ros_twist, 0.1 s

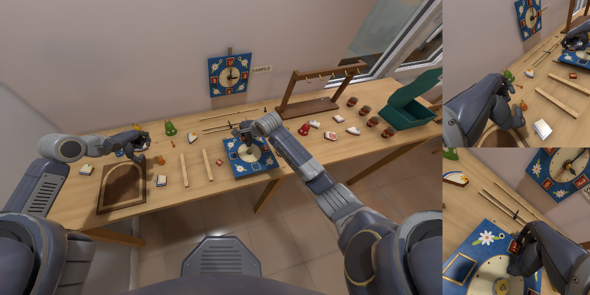R 571 -108 887, -2 0 -100, 96 26 -2, 21, tips 17 22 107, 17 71 107, 7 44 71, -10 42 62, -22 40 56. L 435 270 990, 0 -34 -94, -98 16 -6, 20, tips 16 -23 106, 17 -71 107, 6 -44 74, -10 -41 66, -21 -39 59. Base. Head 0 55. Camera 105 1 1489, 57 0 -82, 0 -100 0

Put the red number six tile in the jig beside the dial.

right_twist: {linear: {x: 0.000, y: 0.000, z: 0.000}, angular: {x: 0.00, y: 0.00, z: 0.00}}
right_gripper: {position: 0.021}
right_thumb: {thumb_x: 0.000, thumb_y: 0.000, thumb_z: 0.000}
right_index: {index_x: 0.000, index_y: 0.000, index_z: 0.000}
right_middle: {middle_x: 0.000, middle_y: 0.000, middle_z: 0.000}
right_ring: {ring_x: 0.001, ring_y: -0.005, ring_z: 0.009}
right_little: {little_x: 0.001, little_y: 0.007, little_z: 0.014}
left_twist: {linear: {x: 0.000, y: 0.000, z: 0.000}, angular: {x: 0.00, y: 0.00, z: 0.00}}
left_gripper: {position: 0.020}
left_thumb: {thumb_x: 0.000, thumb_y: 0.000, thumb_z: 0.000}
left_index: {index_x: 0.000, index_y: 0.000, index_z: 0.000}
left_middle: {middle_x: 0.000, middle_y: 0.000, middle_z: 0.000}
left_ring: {ring_x: 0.000, ring_y: 0.000, ring_z: 0.000}
left_little: {little_x: 0.000, little_y: 0.000, little_z: 0.000}
cmd_vel: {linear: {x: 0.000, y: 0.000}, angular: {z: 0.00}}
head: {pan: 0.00, tilt: 0.00}
